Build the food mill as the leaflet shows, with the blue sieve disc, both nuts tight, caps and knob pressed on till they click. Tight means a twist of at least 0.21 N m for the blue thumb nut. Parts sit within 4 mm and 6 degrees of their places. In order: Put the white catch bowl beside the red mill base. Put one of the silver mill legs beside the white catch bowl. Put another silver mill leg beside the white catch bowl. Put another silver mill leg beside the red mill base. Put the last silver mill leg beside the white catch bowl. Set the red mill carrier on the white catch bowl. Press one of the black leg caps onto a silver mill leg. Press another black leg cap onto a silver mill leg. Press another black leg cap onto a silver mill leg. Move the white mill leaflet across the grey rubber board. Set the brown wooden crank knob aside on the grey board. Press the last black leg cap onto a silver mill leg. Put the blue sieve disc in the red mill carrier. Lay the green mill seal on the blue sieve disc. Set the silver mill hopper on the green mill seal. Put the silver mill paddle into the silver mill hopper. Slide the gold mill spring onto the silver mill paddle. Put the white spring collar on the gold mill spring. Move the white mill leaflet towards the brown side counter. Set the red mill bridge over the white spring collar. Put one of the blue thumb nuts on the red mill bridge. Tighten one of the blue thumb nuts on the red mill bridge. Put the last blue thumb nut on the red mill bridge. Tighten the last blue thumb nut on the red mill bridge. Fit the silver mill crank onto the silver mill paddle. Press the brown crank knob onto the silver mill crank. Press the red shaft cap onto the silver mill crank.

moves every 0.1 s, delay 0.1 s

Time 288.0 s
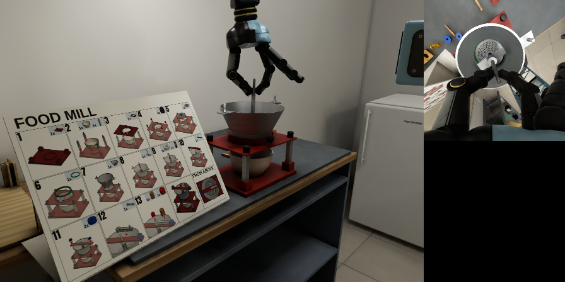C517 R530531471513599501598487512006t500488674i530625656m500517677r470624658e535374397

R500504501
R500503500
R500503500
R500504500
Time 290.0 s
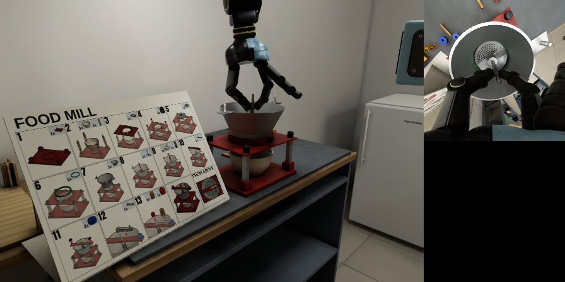C517 R530541471513599501598487512005t500489673i530625656m500517677r470624658e529380402

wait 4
R501500500t500506497m500492497r500501499
Rt500502499m500498499
Rt500499500m500501500r500501500
Rr500501499
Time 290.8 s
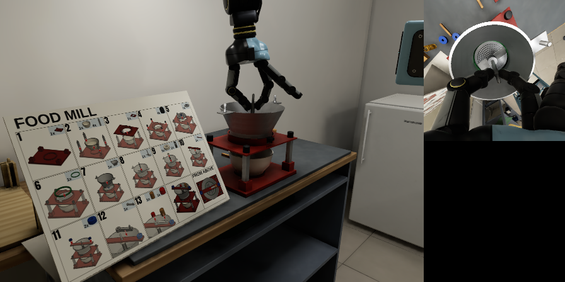C517 R530541471513599501598487512007t500488673i530625656m500519677r470623658e529380402

Rt500499500
Rt500499500m500501500r500500501
Rt500496500m500503500r500500501
Rt500488501m500508500
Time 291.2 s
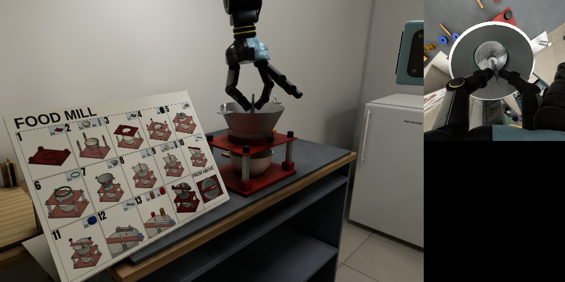C517 R530541471513599501598487512011t500486674i530625656m500520677r470624658e529380402

Rt500483502m500510501r500501499
Rt500486502
Rm500503501
hold
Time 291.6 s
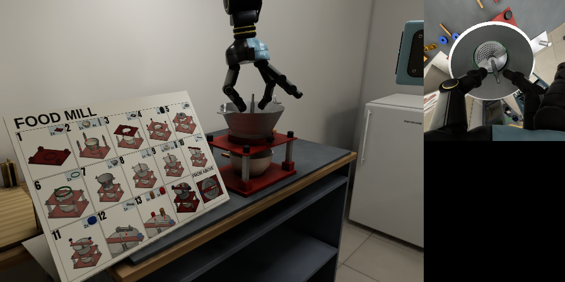C517 R530541471513599501598487512034t500472675i530625656m500529678r470625657e529380402

R500498500
R500493500
R500487500
R500482500
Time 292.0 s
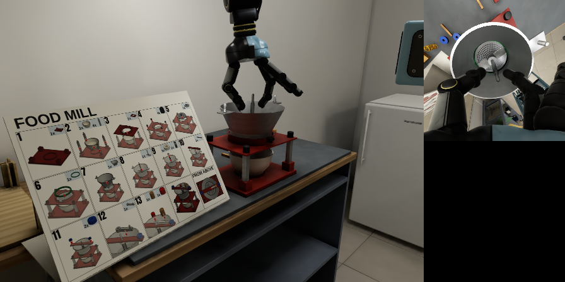C517 R530538471513599501598487512036t500470676i530625656m500529678r470625657e531378401

R497479500500499500500
R486475499499496500500
R473475498498493501500
R459483498497490501500
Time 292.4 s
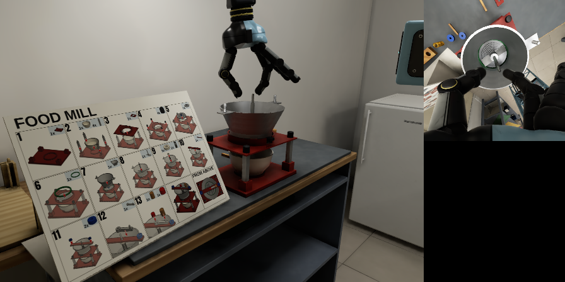C517 R526529470512599501598488517036t500470676i530625656m500529678r470625657e535374397

R450491498496488501500
R447497498496487501500
R447499497496486501500
R448500496496486501500
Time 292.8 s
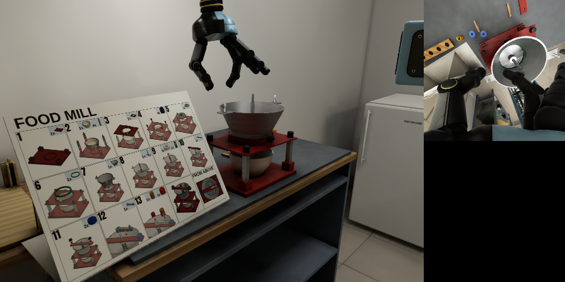C517 R505526469512599498593490535036t500470676i530625656m500529678r470625657e533376395

R447502497496487501500
R449510497496488501500
R453519498496488501500
R461531498496490501500
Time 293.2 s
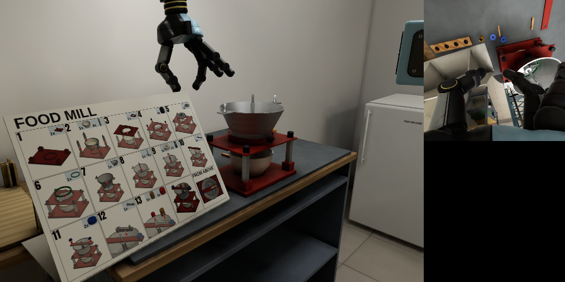C517 R482528467512599494585492553036t500470676i530625656m500529678r470625657e525384398

R471542499497493501500e474534512
R484549500499496501500
R493552500
R499553500
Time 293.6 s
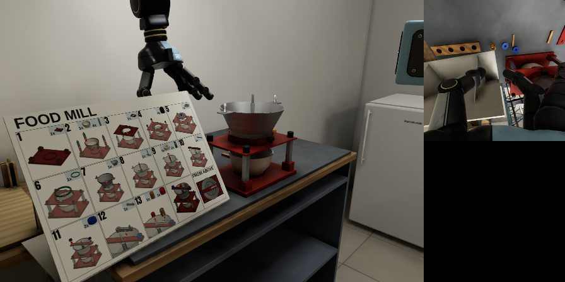C517 R471546466514599492579494561036t500470676i530625656m500529678r470625657e514399402

R501553501
R501549500
R501543500500500501500
R502532501
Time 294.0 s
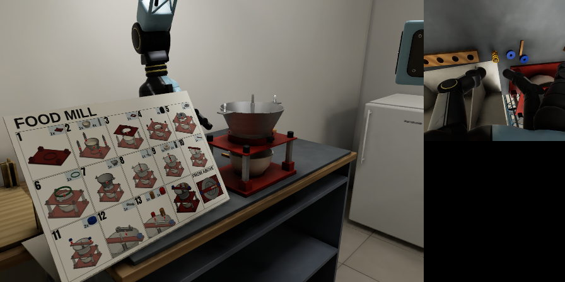C517 R471570466513599492579494561036t500470676i530625656m500529678r470625657e505415409

R502523500
R501511500
R500504500
hold
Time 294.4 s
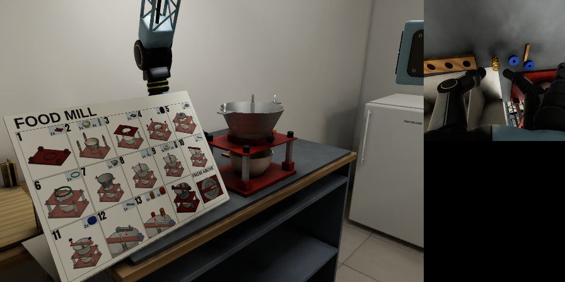C517 R471577466513599492579495561036t500470676i530625656m500529678r470625657e503419410

hold
hold
R502507501t500502500m500497500
R503515503i500499501m500497499r500499501
R502517502t500505499i500496504m500492498r500497503
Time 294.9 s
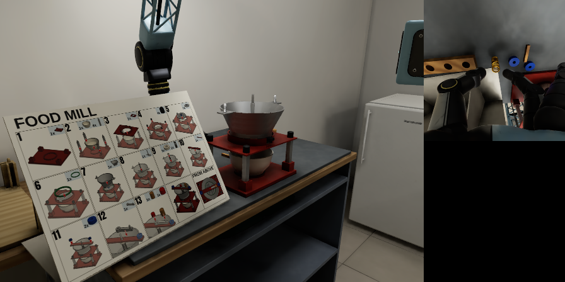C517 R472580467513599492579495561033t500471676i530625656m500527678r470625657e503421412

R501514501t500502500i500500501m500498500r500499500e496511501
R501508500t500502499i500499501m500496499
Rt500500501i500501499m500502501r500501498
Rr500503497
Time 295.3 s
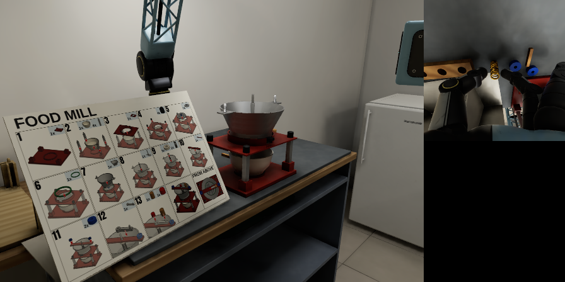C517 R472584467513599492579495561027t500473675i530623659m500523677r470620661e501425412

Ri500502498r500503497
Rt500503501m500497500r500505496
Rt500508498m500494498
Rt500509498
Rt500509497i500503497m500494498
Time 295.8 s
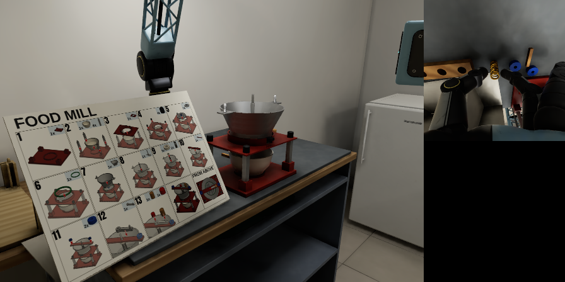C517 R472584467513599492579495561024t500475676i530622659m500522677r470621660e502424412

Rt500508498m500494498
Rt500507498
hold
hold
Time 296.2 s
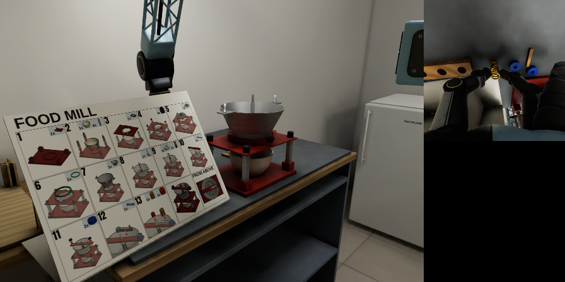C517 R472584467513599492579495561015t500482675i530622660m500520676r470623659e502424412

Rt500505499
Rm500493498
hold
hold
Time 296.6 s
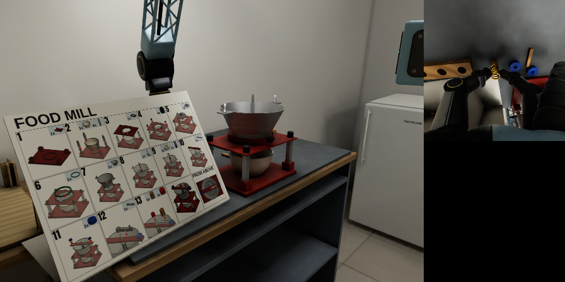C517 R472584467513599492579495561015t500482675i530622660m500520676r470623659e502424412

R500490500
R500480500
R500473500
R500471500
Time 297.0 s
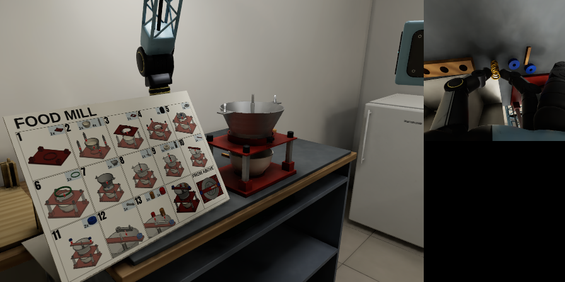C517 R472578467512599492579495561015t500482675i530622660m500520677r470623659e503419411

R500463500
R501455500
R501448500
R502446500
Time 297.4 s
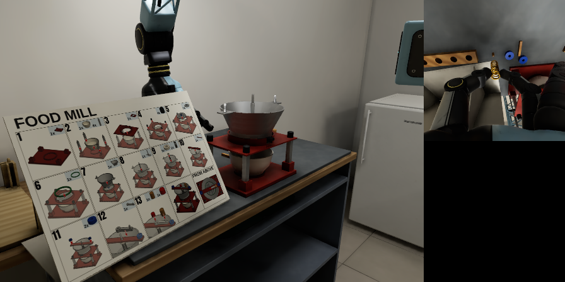C517 R472561467512599492579495561015t500482675i530622660m500520677r470623659e510406407

R507446500500502500500e520466487
R515448501500504500500e522466487
R526452501499506499500
R536458501499509499500
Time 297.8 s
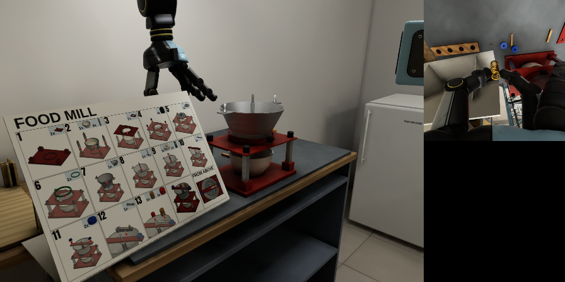C517 R477538467511599492582495557015t500482675i530622660m500520677r470623659e520390402

R544467502500511499500
R550475502500512499500
R552480501499513499500
R553482502499514499500
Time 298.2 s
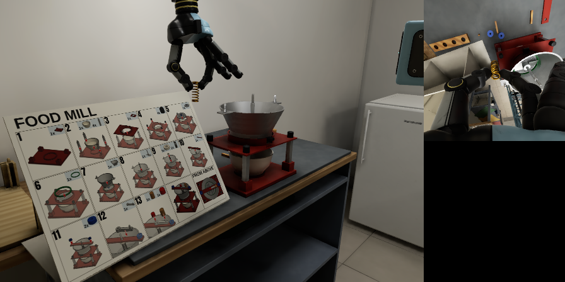C517 R496525468509599490590496543015t500482675i530622660m500520677r470623659e533376401

R554483502500514499500
R554484501500513499500
R551487501499512499500e522483499
R545492502499511498500e517488500
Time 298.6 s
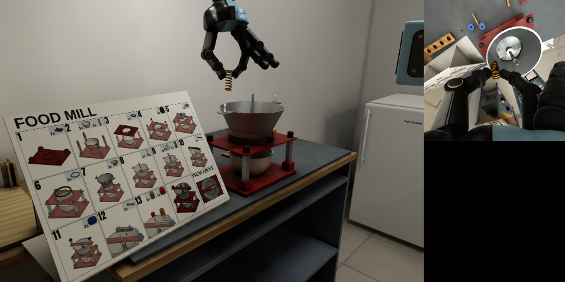C517 R519517469507599488597496524015t500482675i530622660m500520677r470623659e545366401

R531500501500508498500e508494503
R519507501500505499500e500500504
R509507501
R503503501
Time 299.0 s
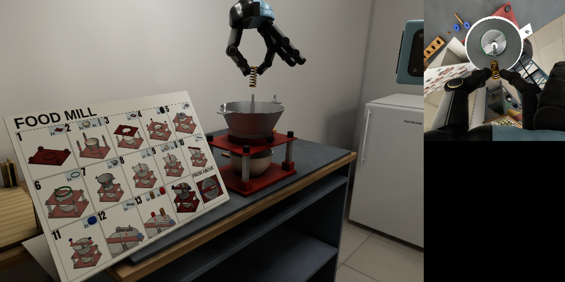C517 R531518469506599487599496513015t500482675i530622660m500520677r470623659e547365403

R501500500500500499500
hold
hold
hold
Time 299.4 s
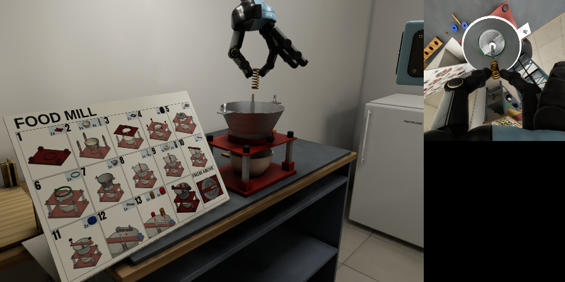C517 R531518470507599487599495513015t500482675i530622660m500520677r470623659e547365402

hold
R500501501
R498502503499500499500
R498503504
R497503505499500499500
